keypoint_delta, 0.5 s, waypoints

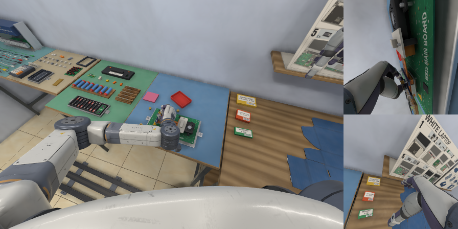R 416 208 326, 0 100 0, 73 0 68, 96, tips 15 -12 123, 21 106 124, 4 106 125, -13 107 122, -28 104 102. L -60 520 385, -66 50 57, -65 0 -76, 0, tips 15 -38 123, 16 -61 125, 7 -45 63, -10 -43 56, -22 -41 51. Base. Head -5 54. Camera 575, 0 81 59, 100 0 0

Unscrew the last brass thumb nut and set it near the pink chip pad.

R500500501 L502500501490500489509500511t500512500i499492500m500502506r500503503l501503503 B500500500
